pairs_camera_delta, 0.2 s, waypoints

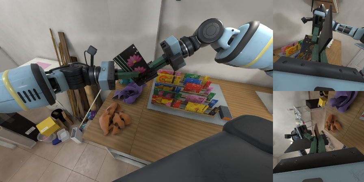R 53 -85 396, -82 47 33, 55 51 66, 3. L -6 -65 375, 99 -8 13, 14 72 -68, 3. Base. Camera 507, 0 -68 -73

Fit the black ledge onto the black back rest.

R: position x=-13 y=+8 z=+5 grip=-3 | L: position x=+0 y=+0 z=+0 rotation rx=+0.2 ry=+0.1 rz=-0.1 grip=-3 | base forward=+0 left=+0 turn_left=+0.0
